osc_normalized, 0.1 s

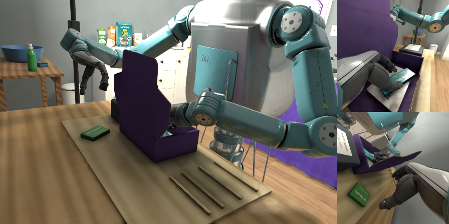R 521 -164 159, 24 48 -84, -46 82 33, 83, tips 15 -2 125, 21 95 126, 4 96 125. L 350 11 68, -35 -59 -73, -77 63 -14, 36, tips 16 -19 124, 21 -64 124, 3 -77 127. Base. Camera 775 626 383, -55 -76 -34, -82 56 8

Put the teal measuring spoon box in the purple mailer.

[0.012, 0.042, -0.131, -0.089, -0.030, -0.023, -0.73, 0.000, 0.000, 0.000, 0.000, 0.000, 0.000, 0.000, 0.000, 0.000, -0.001, 0.013, 0.069, -0.008, -0.074, -0.048, -0.24, 0.000, 0.034, 0.000, 0.000, -0.050, 0.002, 0.003, -0.028, -0.001, 0.000, 0.000, 0.000]
